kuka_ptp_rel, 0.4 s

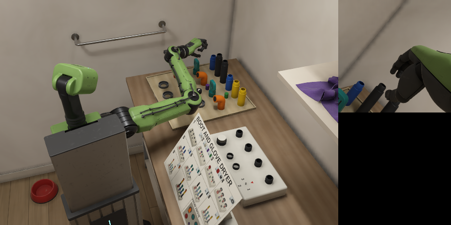R joints 19 77 86 -77 64, 450 -753 209, 11 -69 -72, 22 -69 69, 37, tips 15 20 124, 24 73 125, 6 72 125, -10 40 66. Torso joints 537. Base. Camera -894 88 1187, 67 -32 -67, -45 -90 -2

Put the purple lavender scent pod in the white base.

PTP_REL {A1 6.67, A2 -5.23, A3 -6.76, A4 -9.87, A5 -4.83}
GRIP(37.4)
